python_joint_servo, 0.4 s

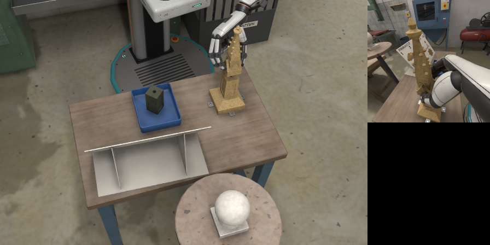R joints -21 17 114 -83 70 156, 664 8 234, 63 -10 -77, -17 -99 -1, 52, tips 21 29 176, 33 102 178, 9 103 178, -14 61 79, -31 59 72. Torso joints 484. Base. Camera 1544 -648 1420, -50 26 -83, 44 90 2
arm.servo_j([-0.359, 0.295, 1.988, -1.455, 1.217, 2.715])
arm.gripper.move(0.052)
arm.move_thumb(0.021, 0.029, 0.176)
arm.move_index(0.033, 0.102, 0.178)
arm.move_middle(0.009, 0.103, 0.178)
arm.move_ring(-0.014, 0.061, 0.079)
arm.move_little(-0.031, 0.059, 0.072)
torso.move(0.484)
base.move(0.000, 0.000, 0.000)

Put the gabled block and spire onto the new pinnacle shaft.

arm.servo_j([-0.361, 0.302, 1.989, -1.455, 1.216, 2.722])
arm.gripper.move(0.037)
arm.move_thumb(0.024, 0.060, 0.169)
arm.move_index(0.032, 0.087, 0.175)
arm.move_middle(0.008, 0.088, 0.174)
arm.move_ring(-0.015, 0.061, 0.079)
arm.move_little(-0.030, 0.059, 0.073)
